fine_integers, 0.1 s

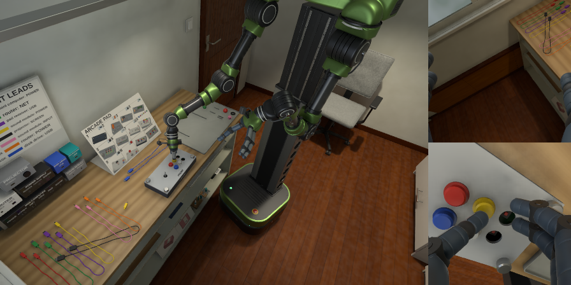R 589 -253 83, -7 -10 -99, -50 -86 12, 23, tips 0 -20 145, 12 19 146, -12 20 147. L 597 165 522, 85 5 -53, -16 -93 -34, 126, tips 0 75 145, 12 -75 147, -12 -74 146. Base. Camera 1092 574 1184, -49 -50 -72, -76 65 7
58854,-25344,8309,29159,-7933,-574,2301,0,-2047,14534,1152,1926,14637,-1152,2002,14699,59654,16533,52220,-25225,4505,-13904,12610,0,7513,14530,1151,-7450,14661,-1152,-7433,14611,0,0,0

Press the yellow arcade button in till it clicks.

58757,-25735,7416,29048,-7912,-577,2398,0,-2048,14530,1152,2026,14637,-1152,2018,14694,59682,16514,52215,-25229,4497,-13919,12610,0,7453,14517,1151,-7444,14667,-1152,-7427,14617,0,-2,0
